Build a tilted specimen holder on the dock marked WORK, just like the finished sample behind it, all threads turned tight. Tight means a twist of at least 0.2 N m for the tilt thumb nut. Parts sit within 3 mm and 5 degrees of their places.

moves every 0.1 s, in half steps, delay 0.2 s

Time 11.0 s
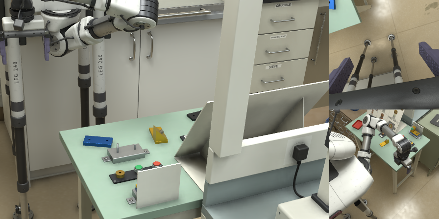C528 R406662619500600500405500468110e491628642

hold
R514512497500502500500
R538530490500508500500
R565548485500512500500
R579558481500514500500e553556550
R585564480500516500500e552542572
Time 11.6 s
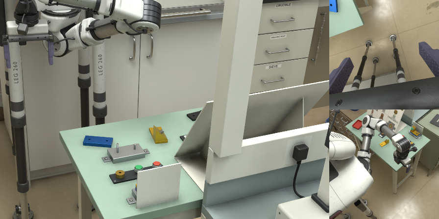C528 R411666617500600500404500471110e493632643

R587566479499516498500e545526585
R587566479500516500500e540534581
R589566478500516500500e530526579
R589566478500516500500e526536568
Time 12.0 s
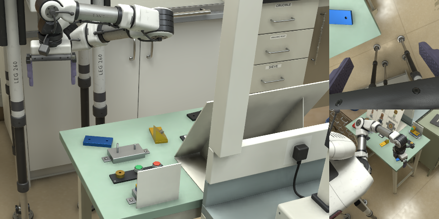C528 R428679613500600500402500481110e503641655

R587566479499516498500e518522565
R587566479499516498500e515522560
R587566479499516498500e513528552
R579568481499516498500e514548538
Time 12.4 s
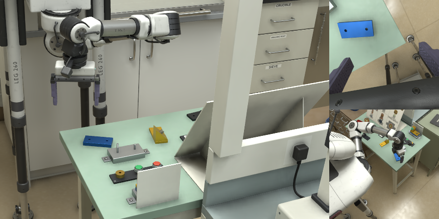C528 R446693609499600500400499493110e509648670

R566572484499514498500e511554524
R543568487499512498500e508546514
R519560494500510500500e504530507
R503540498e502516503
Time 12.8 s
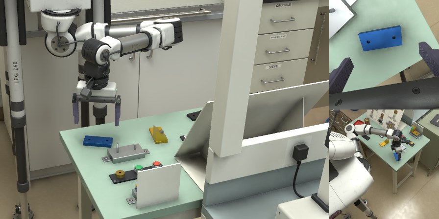C528 R459705605500600500400500502110e512656678

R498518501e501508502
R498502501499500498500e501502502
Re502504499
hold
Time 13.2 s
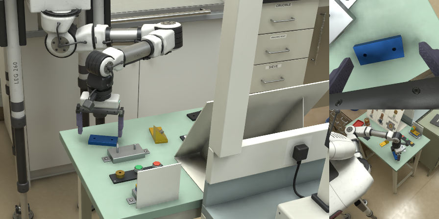C528 R462713605500600500400500507110e512661679

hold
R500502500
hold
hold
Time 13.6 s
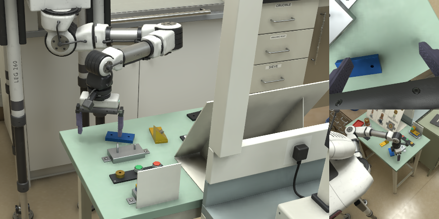C528 R462713605500600500400500507110e512661679

R523500508500502500500
R546500518500504500500
R565500526501506502500
R566504528501506502490
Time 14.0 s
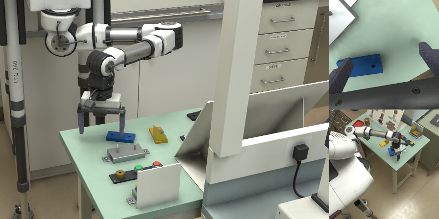C528 R464713605500600500400500508110e512661680

R550520520500506500500
R528536514
R512536505
R503526501
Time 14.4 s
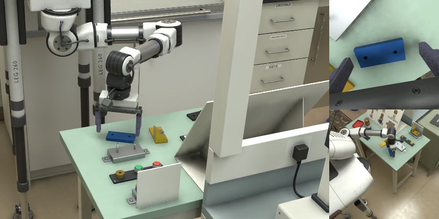C528 R476716610500600500401500512105e512664692

R500512500
hold
hold
R500500500500500500477
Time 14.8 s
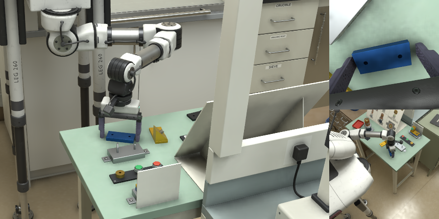C528 R476720610500600500401500512100e512667693

hold
hold
hold
hold
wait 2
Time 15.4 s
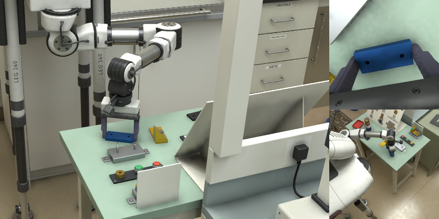C528 R476720610500600500401500512086e512667693

hold
R501468497500490500500
R501438490500478500500
R508424466500464500500
R516434438500456500500
R523458414500450500500
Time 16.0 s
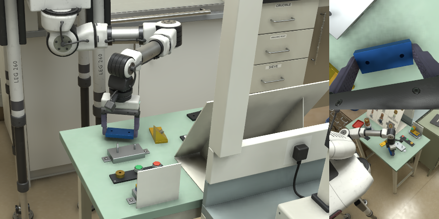C528 R477715610500600500400500505086e512663693

R525482406500450500500
R522502421500460500500
R516508446499472498500
R508508473499484498500
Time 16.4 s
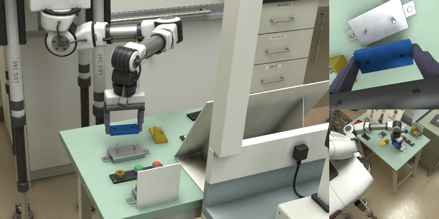C528 R480705595499600501404500473086e512656679

hold
hold
hold
R501504497
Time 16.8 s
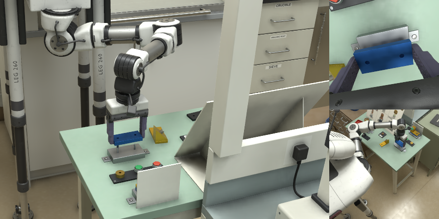C528 R482706587500600501409500460086e511656672

R500508496500498500500
R500510496498498501500
R499512498495500503500
R500514500492500502500
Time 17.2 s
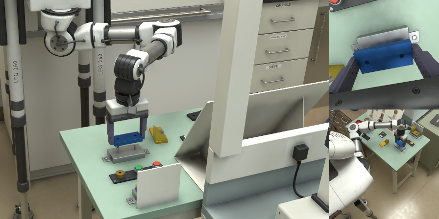C528 R482707587500600500409500460086e511656672

R499522503494500501500
R499526503
R499528503
R501526502507500496500
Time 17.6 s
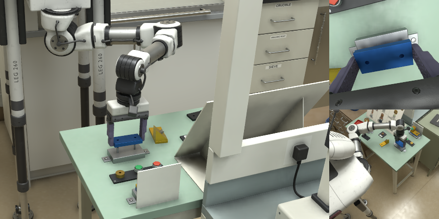C528 R482708586498600496409496459086e512659675

R501516497509500495500
R501504497508500498500
hold
hold
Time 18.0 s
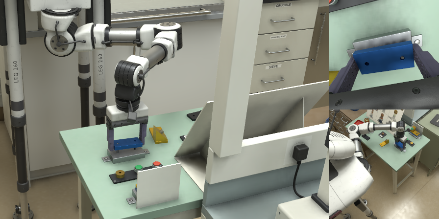C528 R482712587500600499409499459086e512659673

R499508498
R499514498
R499520498
R499522498
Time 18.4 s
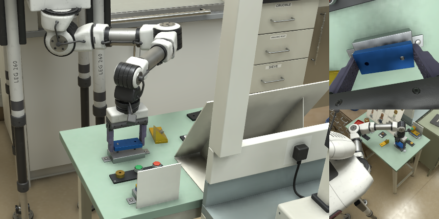C528 R482713587500600501409500459086e512659672

R499522498
R499516498500500500512
hold
hold
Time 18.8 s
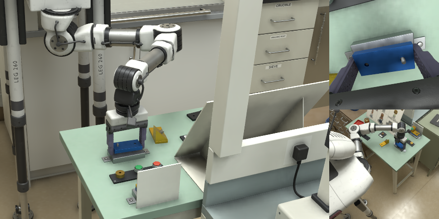C528 R482716587500600501409500459086e512660672

hold
hold
hold
hold
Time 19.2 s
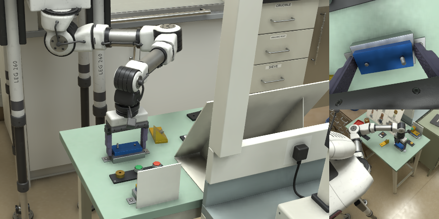C528 R482716587500600500409500459098e512661672

hold
R501474502500484500512
R505448504500468500500
R517432523500446500500
R530440541500430500500
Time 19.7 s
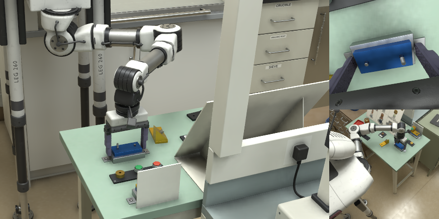C528 R482715587499600500410499456098e512660672

R542460559502420499500
R550482569502418499500
R552496574500418500500
R553498576499418498500
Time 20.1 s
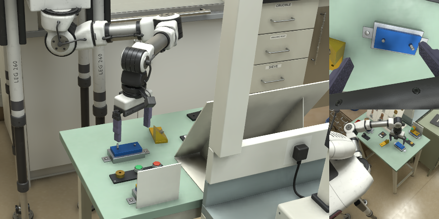C528 R488703594500600500438500422110e511653681

R552500577500420500500
R549504571500422500500
R535514551500436500500
R521522530500454500500
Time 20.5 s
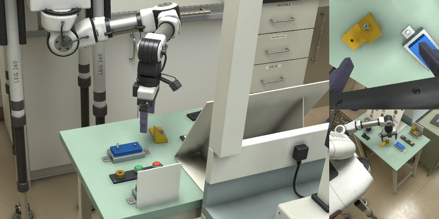C528 R498702609500600500490500400110e510650699

R510518513500476500500
hold
hold
hold
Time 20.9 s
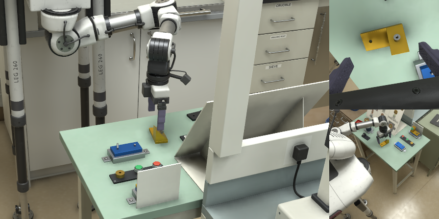C528 R503706616500600499525500403110e508650707

R507524501502500499490
R515548503
R515564503
R508560502
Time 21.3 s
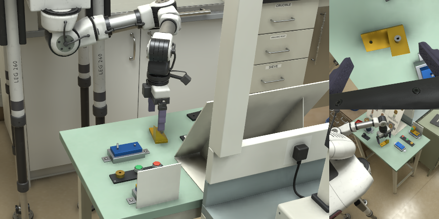C528 R504706616500600499525499403110e508651707

R503546501
R500530500
R500514500
hold
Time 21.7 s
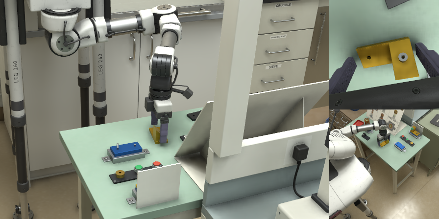C528 R506719617500600500526500403100e509656707

hold
R500500500500500500477
hold
hold
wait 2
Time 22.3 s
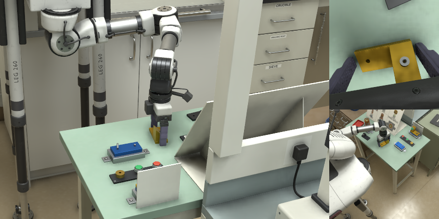C528 R506720617500600500526500403100e509657707

hold
hold
hold
R499474498500484500500
R497450495500464500500
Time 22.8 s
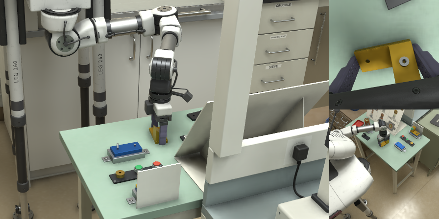C528 R506720617500600500526500403086e509657707

R490432485500442500500
R479436475500428500500
R469450460500420500500
R460468449500418500500
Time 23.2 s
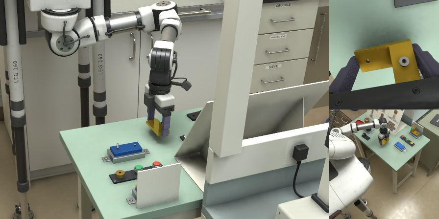C528 R505713616500600500546500411086e509652706

R454484441499418498500
R452494438499418498500e495462434
R452498438497418499500e493468433
R453498439497416499500e501500431
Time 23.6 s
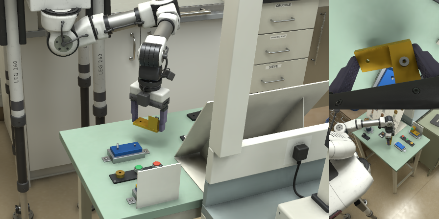C528 R496705605500600501590500456086e509644696

R453498439497418499500e502510430
R455500443500422500500e497498433
R465504453500434500500e490484446
R476508470500452500500
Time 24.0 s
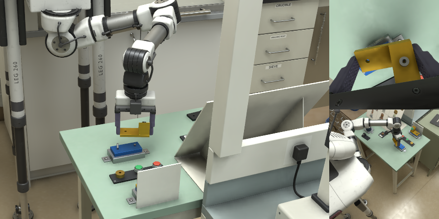C528 R487705592500600500599500512086e508642682

R490506485499474498500
R495502496
hold
hold
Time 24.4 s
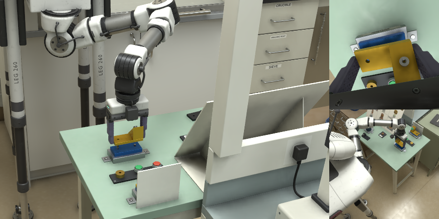C528 R482706587500600501592500540086e507639674

hold
R500508500497500502500
R498518501493500504500
R497522504492500502500
R499520503492500502500
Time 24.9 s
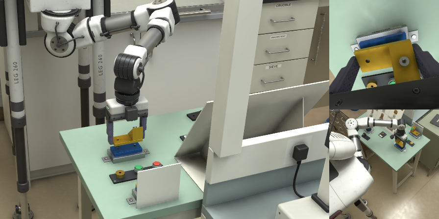C528 R482707587499600499592501540086e507640674

R499516503
R499514503
R499512503506500499500
R500510500511502496500
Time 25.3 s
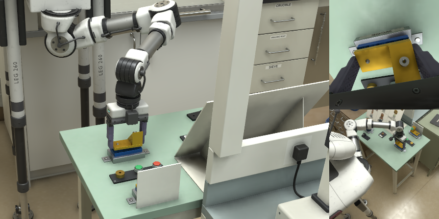C528 R482711587498600494592504540086e508643677

R500506500511502496500
hold
hold
R500502500499500498512
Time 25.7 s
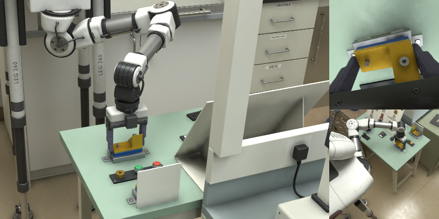C528 R482713587500600500592500539086e508642673

hold
hold
R500502500502500499500
hold
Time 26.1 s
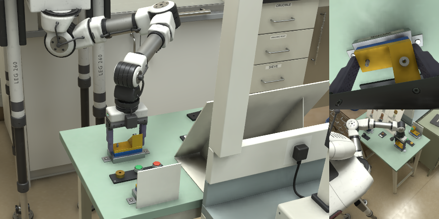C528 R482713587500600500592500540086e508642673

R500500500
hold
hold
R500466500500492500500
R500432496500484500500e496486500
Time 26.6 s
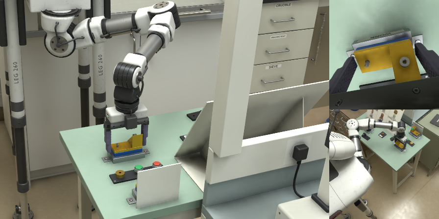C528 R482713587500600500592500540098e508642673

R498408476499474498500e494488485
R495410455500466500460
R494434423500460500460e483492429
R492466404500460500460e482514405
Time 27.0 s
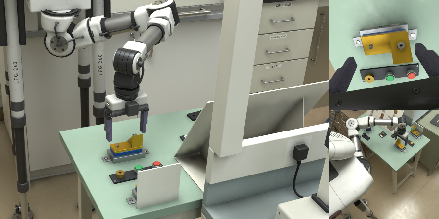C528 R482702586500600500587500549098e507640672

R491508397500462500500e480528402
R492536408500464500500
R495560434497466499462
R498574460497470499500
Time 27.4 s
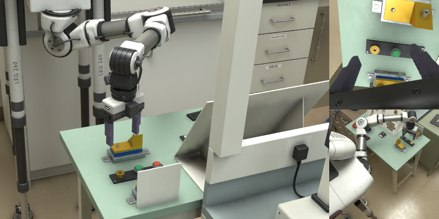C528 R480695566500600501569500573075e503641655

R499574482497474499500
R499562494499480498500
R500536500
hold
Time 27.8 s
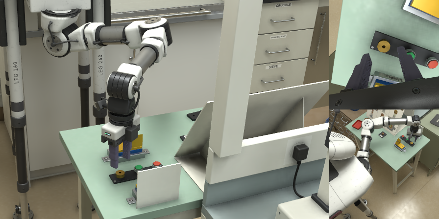C528 R480707558499600500554500584045e501647647

hold
hold
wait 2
R500520500500498500493
R498536501
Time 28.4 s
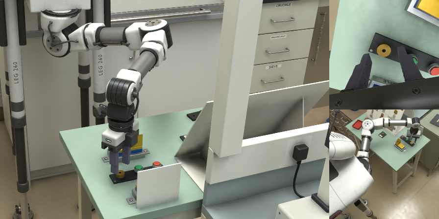C528 R480711558500600500550500586044e502649646

R498540501
R499526498
hold
R500504500
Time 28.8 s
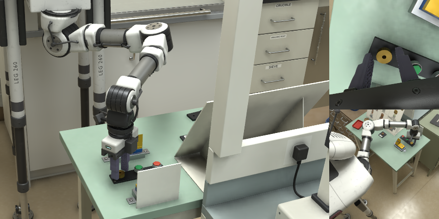C528 R479717558500600500550500587037e502651646

hold
R500500500500500500480
hold
R500500500
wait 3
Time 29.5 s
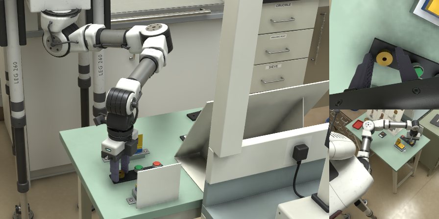C528 R479718558500600500550500587037e502652646

hold
hold
R500500500500500500492
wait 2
R499468503498492501500
R499440510498478501500
R496430539500458500500
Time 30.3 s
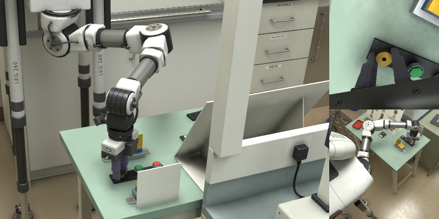C528 R479718558500600500550500587024e502652646

R491446569500442500500
R488470594500434500500
R486490602501436502500
R487502587501448502500e518496574
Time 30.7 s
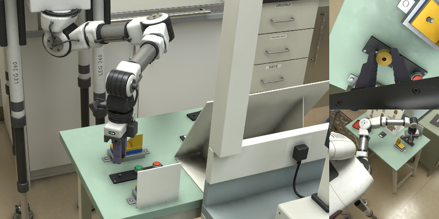C528 R479708563500600500532500595024e503644653

R489504563501462502500e519518556
R495504532501478502500e513522527
R498502513e505508509
R499500503502498499500e501504497
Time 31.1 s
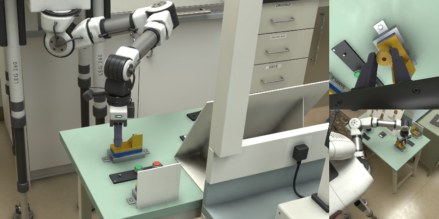C528 R476706583500600499489501599024e507641668

R500500500e500498500
hold
hold
R500506500
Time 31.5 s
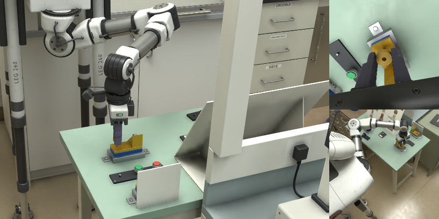C528 R476706584500600500485500599024e507642669

R500510500
R500514500
R500512500
R500512500
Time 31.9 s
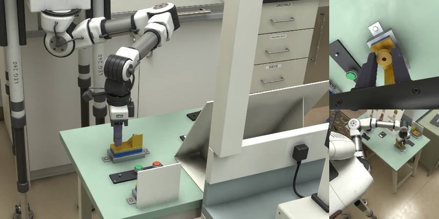C528 R476707584500600500485500599024e507643669

R500510500
hold
hold
R500502500500542500500
